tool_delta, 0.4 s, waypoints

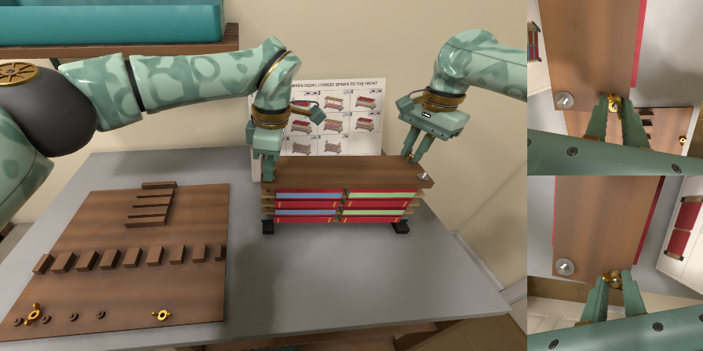R 355 323 437, 0 100 -1, -45 1 89, 19. L 12 323 370, -1 100 -1, -16 -1 -99, 18. Base. Head 0 42. Camera 502, 0 67 74, 100 0 0

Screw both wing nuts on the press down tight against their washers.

R500500500500500505528 L500501499500501504528 B500500500
